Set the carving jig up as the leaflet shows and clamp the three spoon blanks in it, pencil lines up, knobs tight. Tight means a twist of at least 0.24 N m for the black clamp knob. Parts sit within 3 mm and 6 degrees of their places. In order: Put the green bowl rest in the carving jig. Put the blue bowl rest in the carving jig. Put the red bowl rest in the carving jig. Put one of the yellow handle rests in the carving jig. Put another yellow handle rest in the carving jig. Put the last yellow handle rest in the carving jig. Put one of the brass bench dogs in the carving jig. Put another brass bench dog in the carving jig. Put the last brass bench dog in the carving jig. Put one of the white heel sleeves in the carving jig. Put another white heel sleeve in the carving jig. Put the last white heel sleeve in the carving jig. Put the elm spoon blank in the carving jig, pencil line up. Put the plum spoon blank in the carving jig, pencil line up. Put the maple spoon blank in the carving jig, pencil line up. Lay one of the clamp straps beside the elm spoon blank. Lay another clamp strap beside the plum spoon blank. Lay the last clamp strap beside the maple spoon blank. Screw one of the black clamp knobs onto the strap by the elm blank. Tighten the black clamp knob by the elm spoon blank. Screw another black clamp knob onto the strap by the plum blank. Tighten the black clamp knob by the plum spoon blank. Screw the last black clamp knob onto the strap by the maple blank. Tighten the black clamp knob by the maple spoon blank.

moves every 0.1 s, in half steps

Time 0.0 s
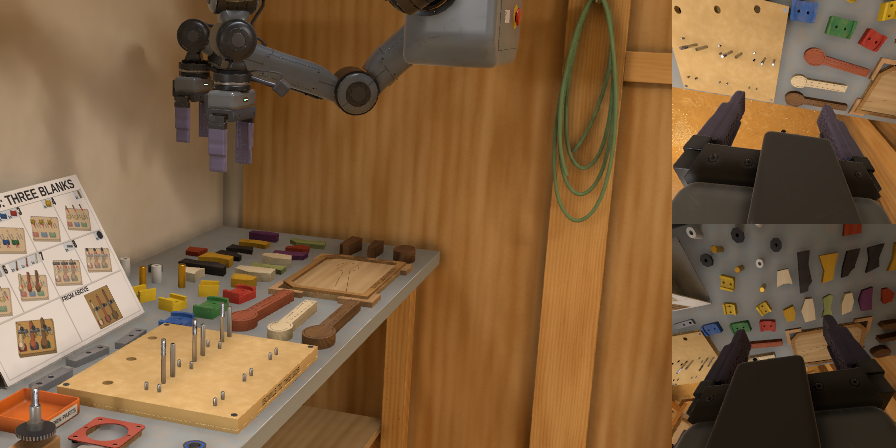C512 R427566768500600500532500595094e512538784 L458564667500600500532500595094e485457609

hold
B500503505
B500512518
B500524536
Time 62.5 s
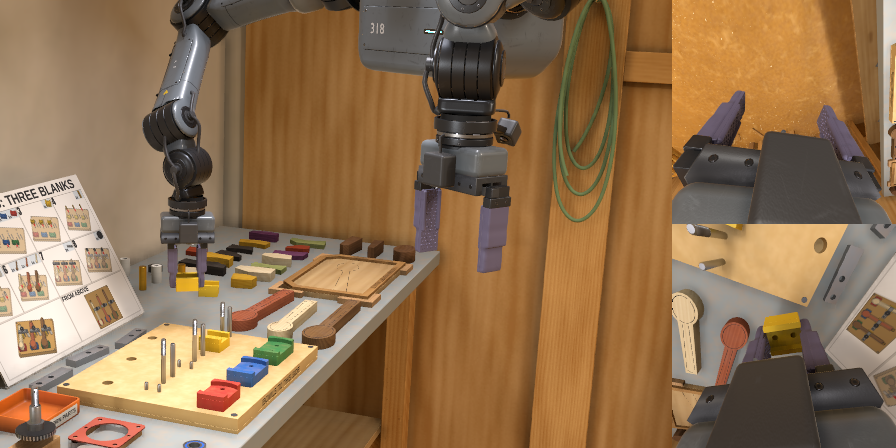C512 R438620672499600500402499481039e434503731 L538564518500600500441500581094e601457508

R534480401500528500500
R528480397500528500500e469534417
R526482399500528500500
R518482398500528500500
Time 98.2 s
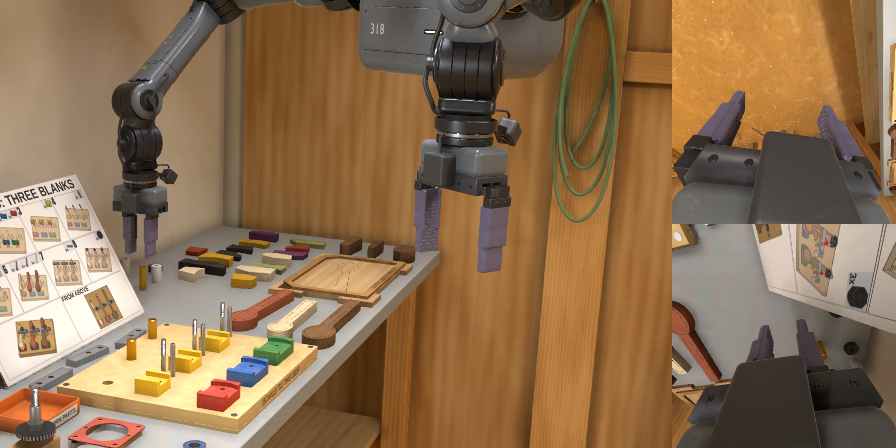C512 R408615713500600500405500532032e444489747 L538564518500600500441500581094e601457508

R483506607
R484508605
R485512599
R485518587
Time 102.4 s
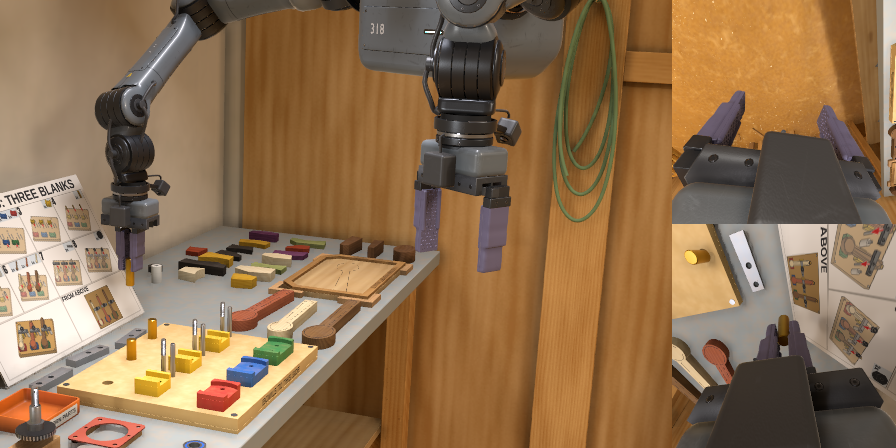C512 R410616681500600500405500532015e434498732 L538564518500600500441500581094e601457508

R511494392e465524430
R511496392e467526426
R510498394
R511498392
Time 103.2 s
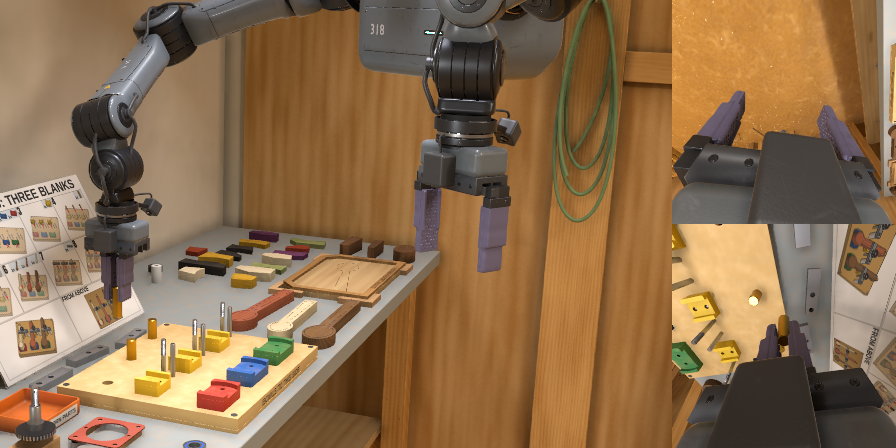C512 R415616633500600500405500532015e423510697 L538564518500600500441500581094e601457508

R511510392e500516396
R510516394
R512522398
R509530410
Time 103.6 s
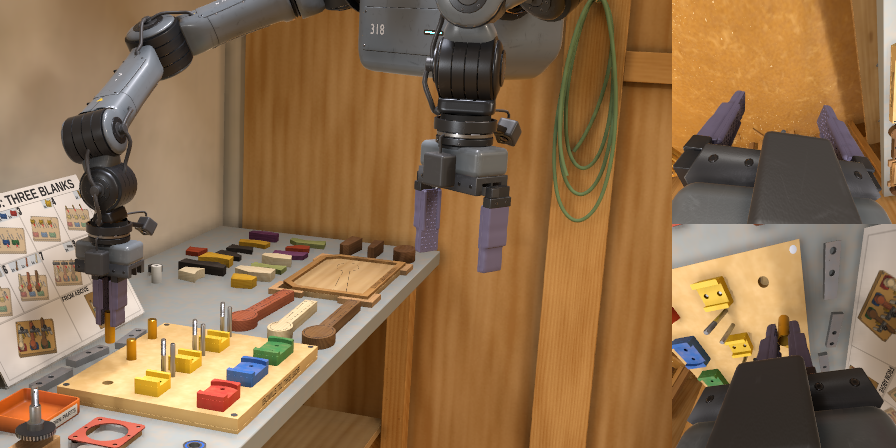C512 R417619610500600500405500532015e425515674 L538564518500600500441500581094e601457508

R508538430
R503538462
R500532488
R498518500
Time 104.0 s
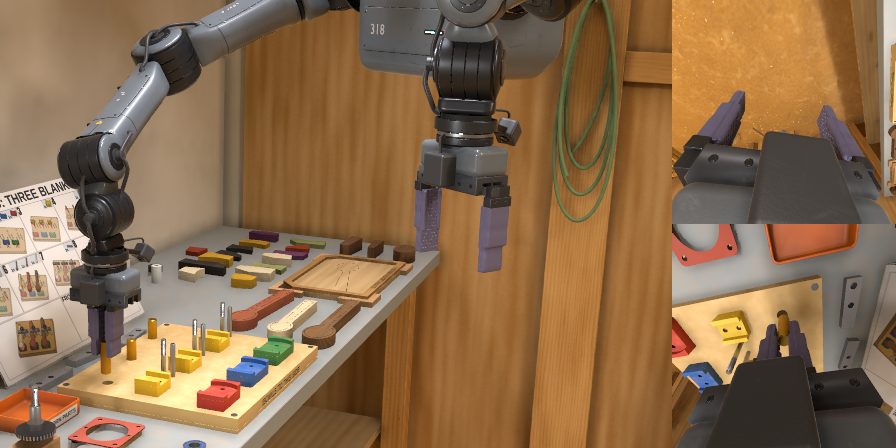C512 R418627600500600500405500532015e430519661 L538564518500600500441500581094e601457508

hold
hold
hold
R502504500
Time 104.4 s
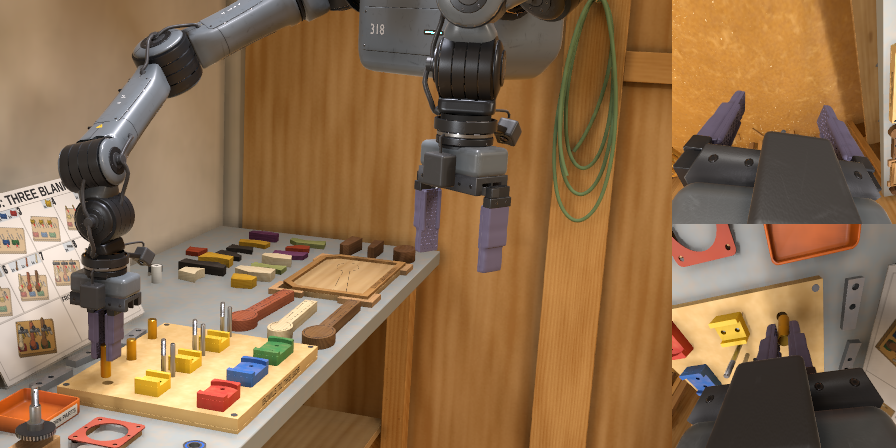C512 R418628600500600500405500532015e431520661 L538564518500600500441500581094e601457508

R504510499
R504512499
R500512500
R498512500
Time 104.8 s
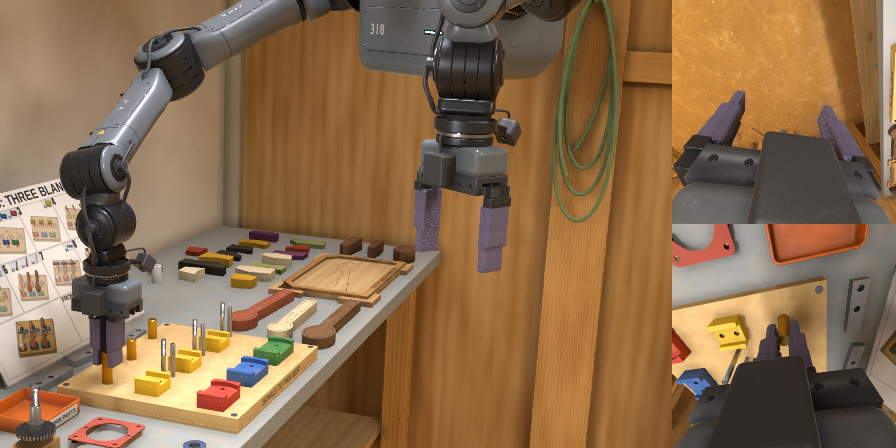C512 R418631600500600500405500532015e432521661 L538564518500600500441500581094e601457508

R500512500
R500514500
R500516500
R500514500
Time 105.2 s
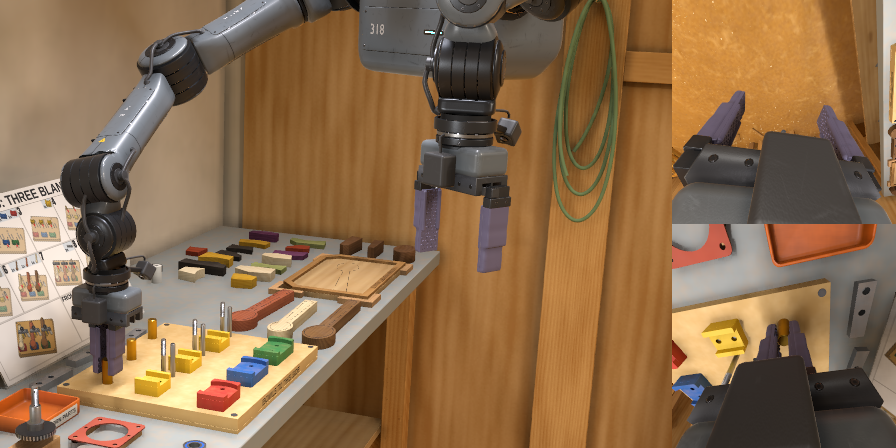C512 R418634600500600500405500532015e433523659 L538564518500600500441500581094e601457508

R500512500
hold
R500502500
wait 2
R500502500500500500514
R500502500500500500507
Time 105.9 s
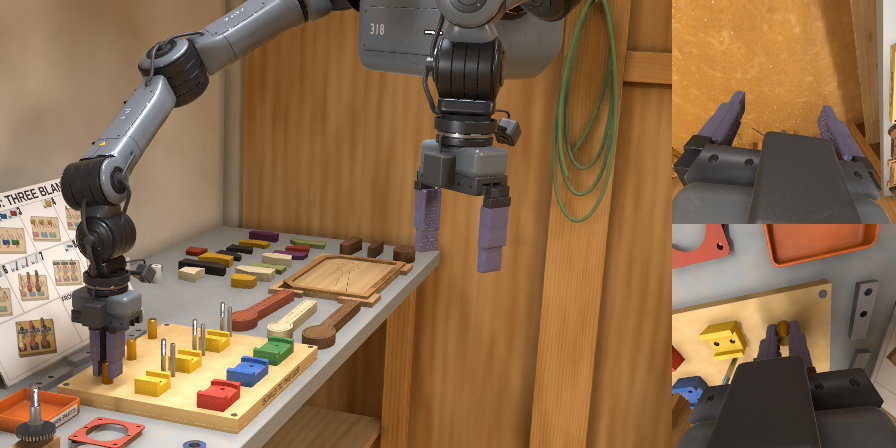C512 R418635600500600500405500532015e434523659 L538564518500600500441500581094e601457508

hold
hold
hold
hold
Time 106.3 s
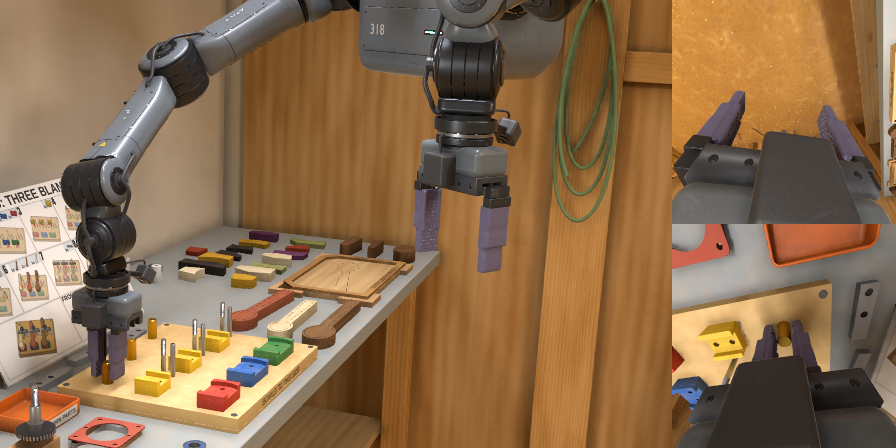C512 R418635600500600500405500532022e434524658 L538564518500600500441500581094e601457508

R500488500
R500468500
R498450510e474470528
R496438530
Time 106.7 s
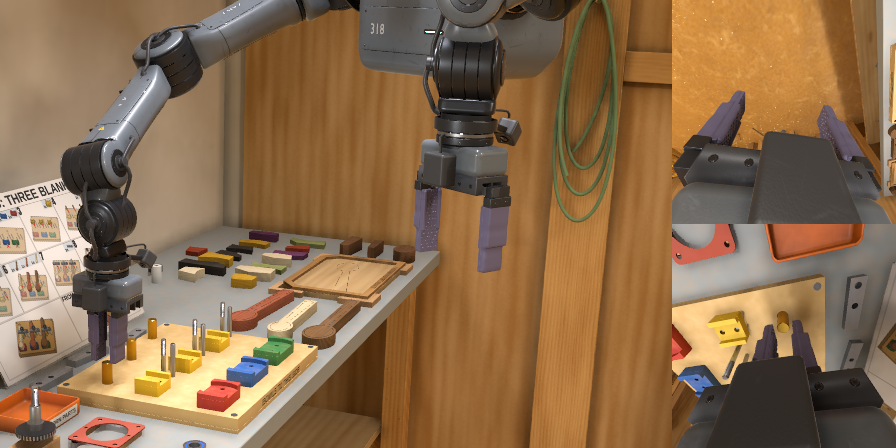C512 R418627601499600500405500532022e431520662 L538564518500600500441500581094e601457508

R495444558
R495464589
R494480605500500500516
R493488611
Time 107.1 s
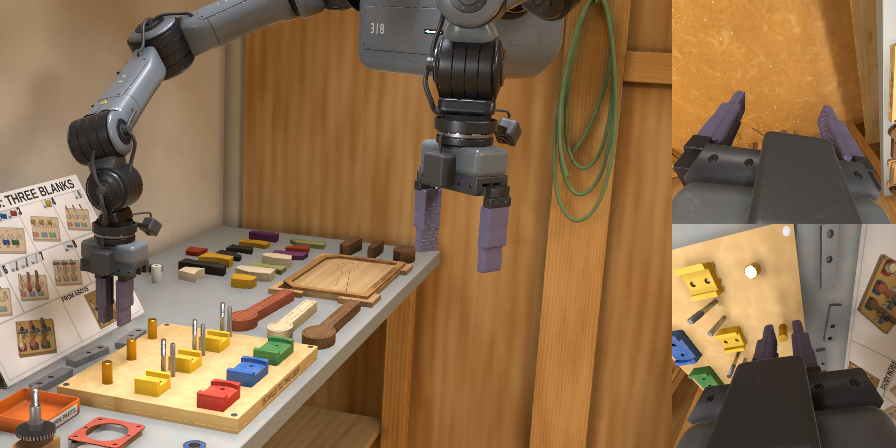C512 R417620621499600500405499532022e424514682 L538564518500600500441500581094e601457508

R493492609e493476598
R493494609e499472598
R493494611e506474595
R493496611
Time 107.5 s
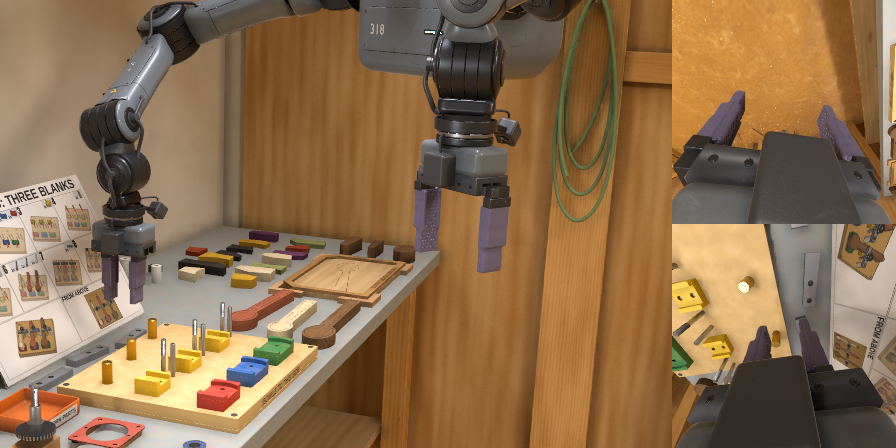C512 R415618645499600500405499532038e424509704 L538564518500600500441500581094e601458508

R495496611
R493496609
R491498608
R493498611
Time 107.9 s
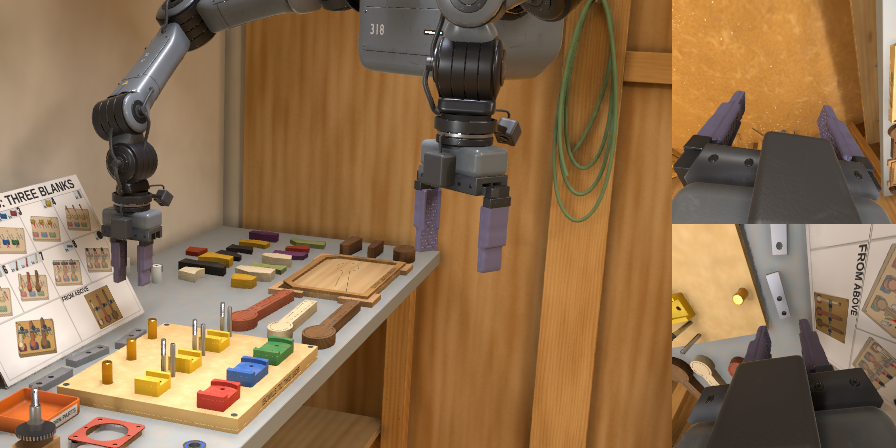C512 R414617669499600500405499532038e430503723 L538564518500600500441500581094e601458508

R493498611
R493500611
R493500609
R493502609
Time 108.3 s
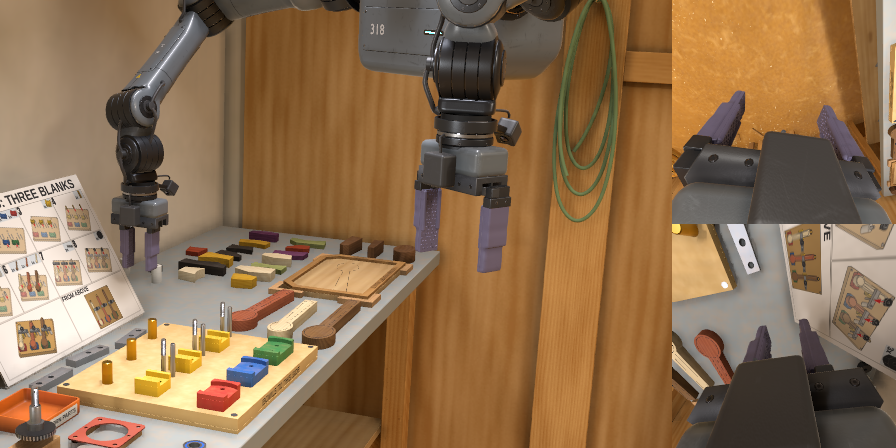C512 R412617694499600500405499532038e438496738 L538564518500600500441500581094e601458508

R491502610
R493502609
R493502611
R493504609
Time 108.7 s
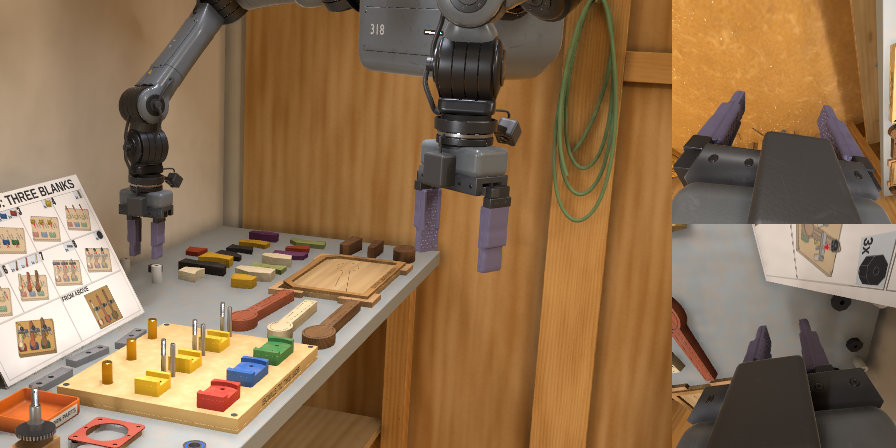C512 R411618718499600500405500532038e445489747 L538564518500600500441500581094e601458508

R493506611
R493506609
R493508609
R493510609
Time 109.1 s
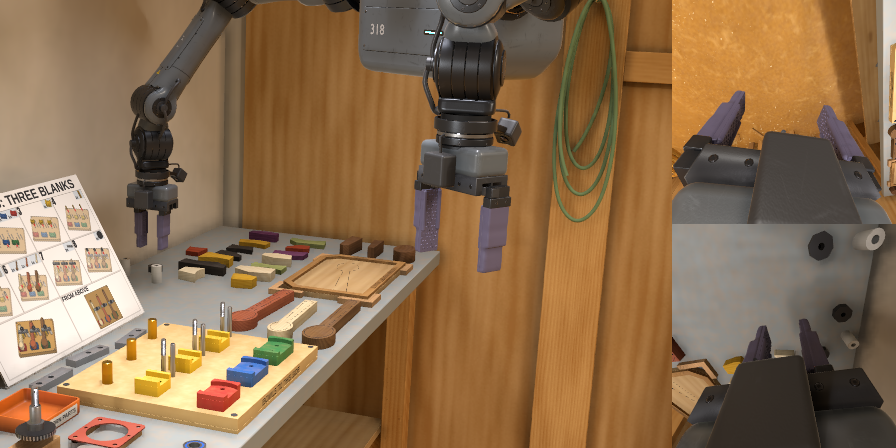C512 R409620742500600500405500532038e449486751 L538564518500600500441500581094e601458508

R492514602
R494520593
R495524566
R497526536
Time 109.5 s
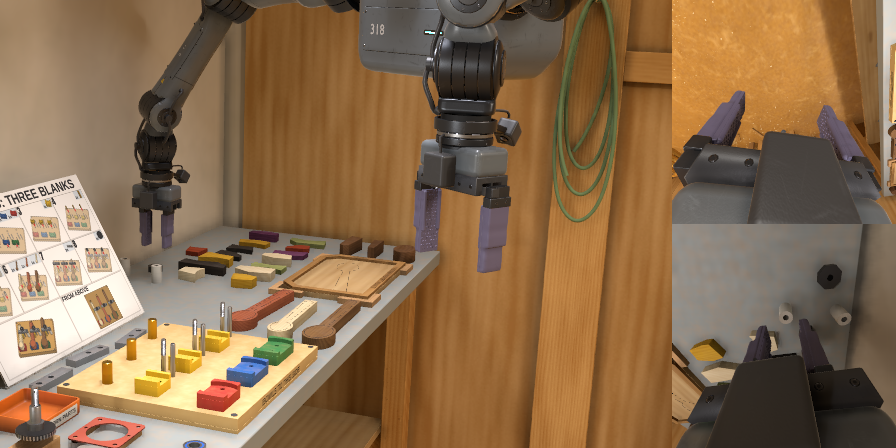C512 R408624760500600500405500532038e448489750 L538564518500600500441500581094e601457508

R500522512
R500512502
hold
hold
hold
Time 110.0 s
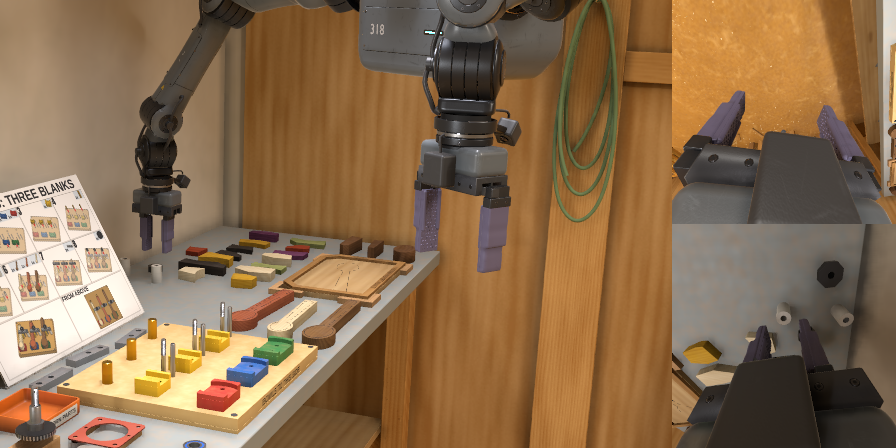C512 R408627760499600500405499532038e447492749 L538564518500600500441500581094e601457508

R500516500
R500534500e482526478
R500548498e481540472
R494550497
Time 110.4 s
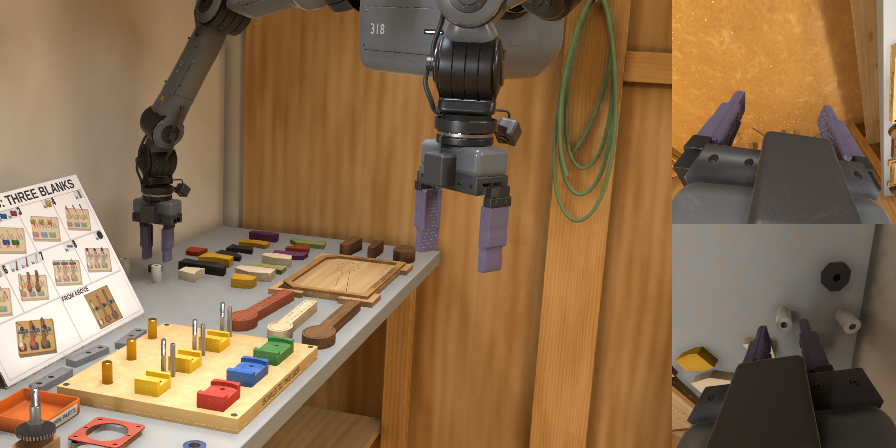C512 R407633760499600499405499532038e444497745 L538564518500600500441500581094e601457508

R504544503
R502530500
R500514500
R500504500
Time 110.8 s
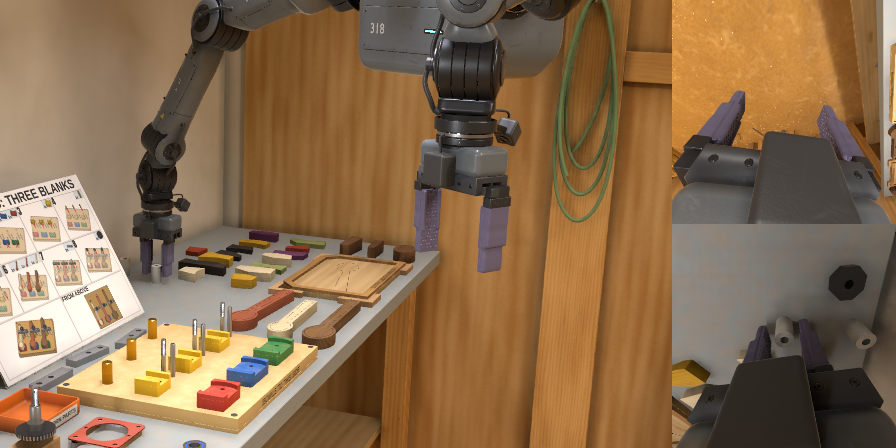C512 R408640760499600500405500532038e443504742 L538564518500600500441500581094e601457508

hold
R500500500500500500462
hold
hold
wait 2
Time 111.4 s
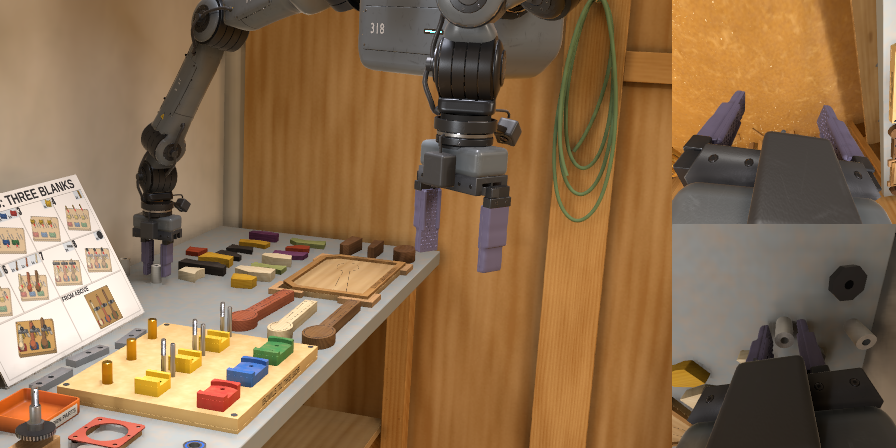C512 R408640760499600500405499532026e443504741 L538564518500600500441500581094e601457508

hold
hold
hold
R500496500
R500478500
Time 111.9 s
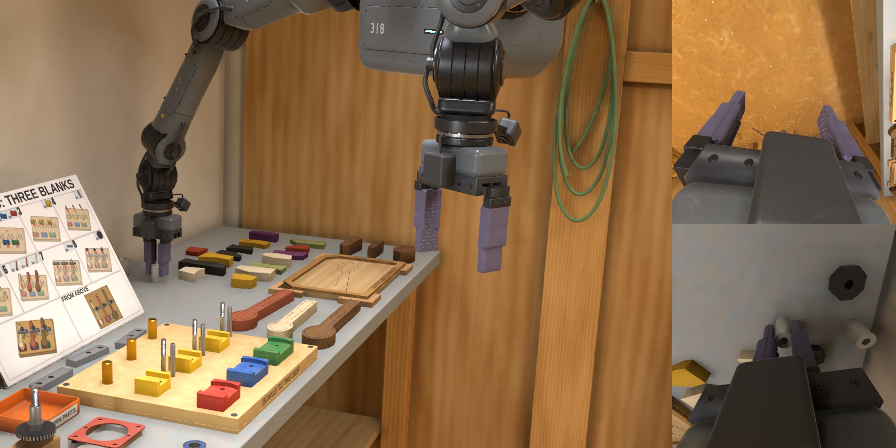C512 R408639760499600500405500532021e443504742 L538564518500600500441500581094e601457508

R501460494
R514452470
R532452439
R543458417
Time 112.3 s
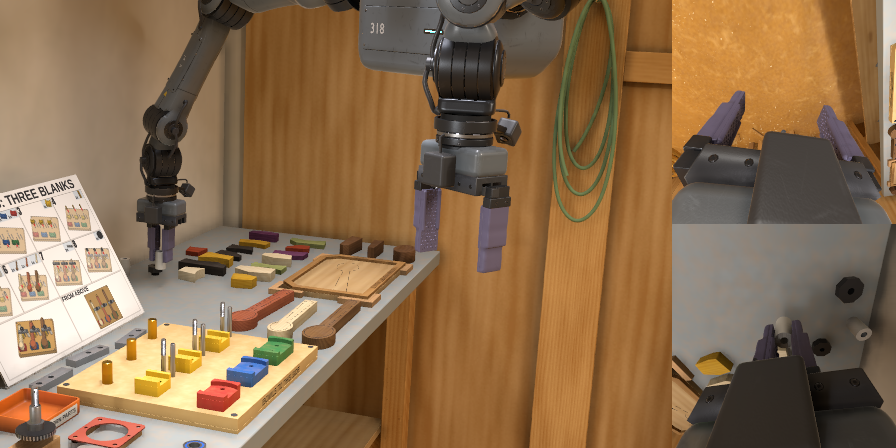C512 R413629751499600500405499532021e446492748 L538564518500600500441500581094e601457508

R544466409
R545472405
R547474405
R549474406
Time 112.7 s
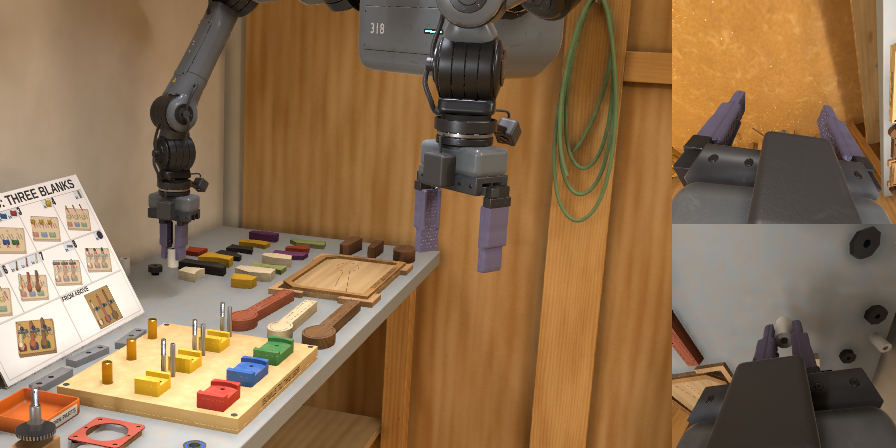C512 R423622730499600500405499532021e449486752 L538564518500600500441500581094e601457508

R547476403
R547480403
R547482403
R549482404
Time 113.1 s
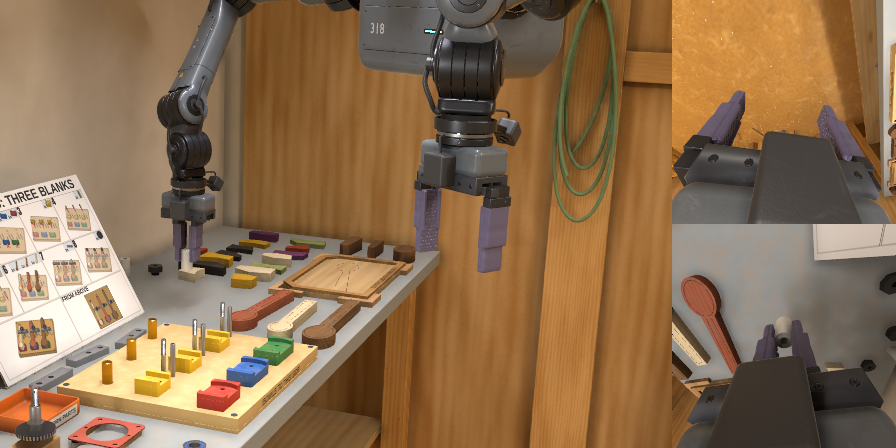C512 R433618709499600500405499532021e449486751 L538564518500600500441500581094e601457508

R549482404
R547484403
R547486403e465534461
R550488402
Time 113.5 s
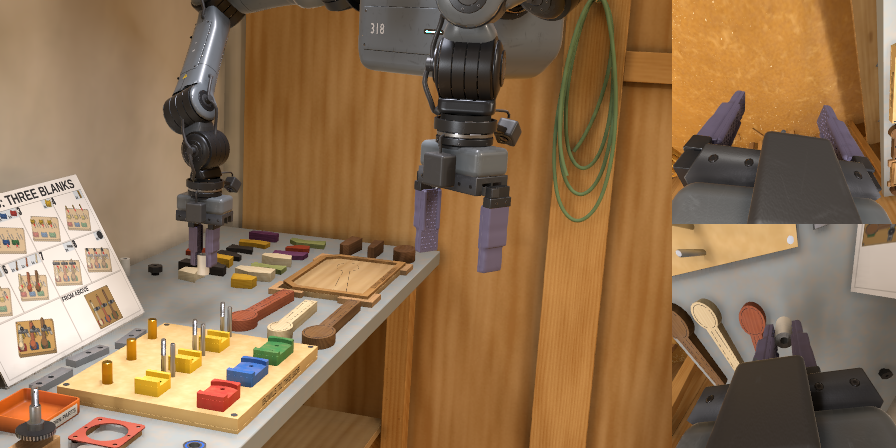C512 R444614688499600500405499532021e443492745 L538564518500600500441500581094e601457508

R547488403
R549492404
R547496403
R544504411
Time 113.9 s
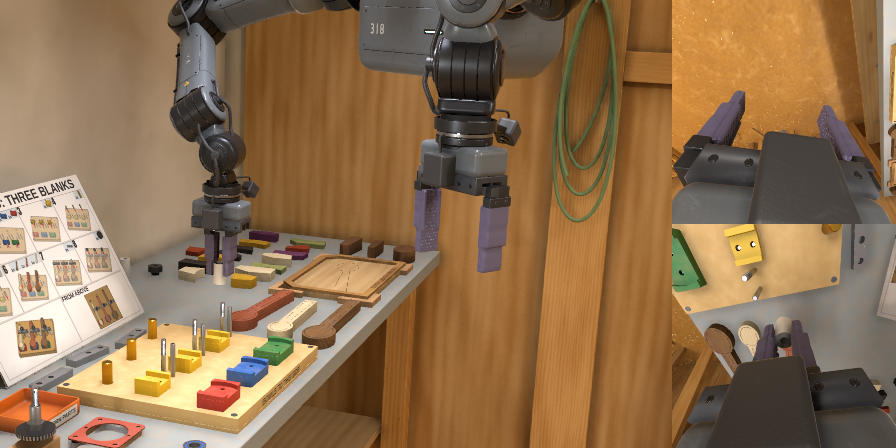C512 R454613666499600500405499532021e434503730 L538564518500600500441500581094e601457508

R539514426e469546417
R523522456e482532444
R505526483
R502518500
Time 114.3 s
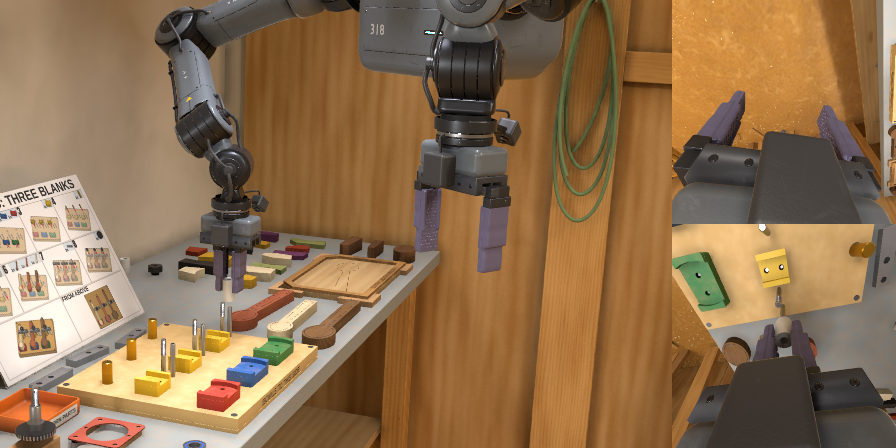C512 R458617658499600500405499532021e430511718 L538564518500600500441500581094e601457508

hold
hold
R500504500
R502508498
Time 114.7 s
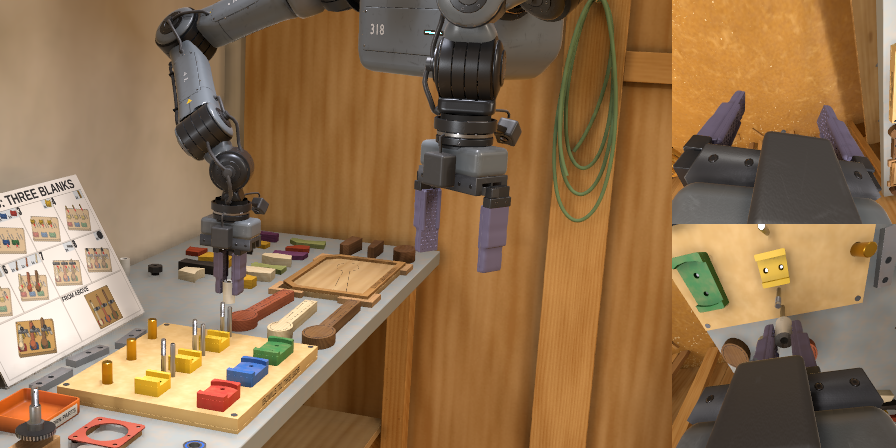C512 R458618658499600500405499532021e430511718 L538564518500600500441500581094e601457508

R502512498
R500514500
R500514502
R500514500
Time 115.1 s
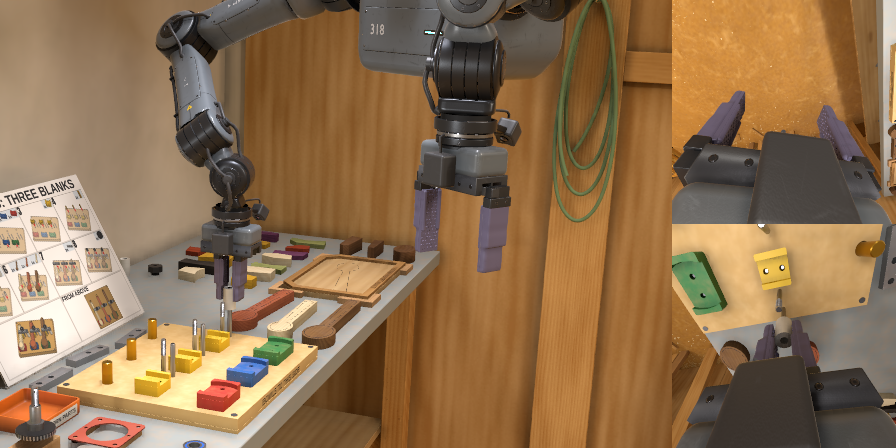C512 R459621658499600500405500532021e431513717 L538564518500600500441500581094e601457508

R500520500
R500528500
R500534500
R500534500
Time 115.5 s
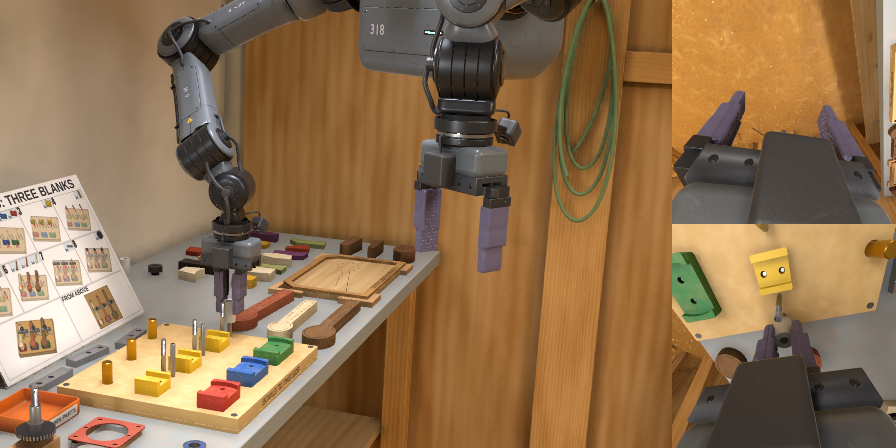C512 R459628658499600500405500532021e431516716 L538564518500600500441500581094e601457508

R500534500
R500532500
R500524498
R498514500
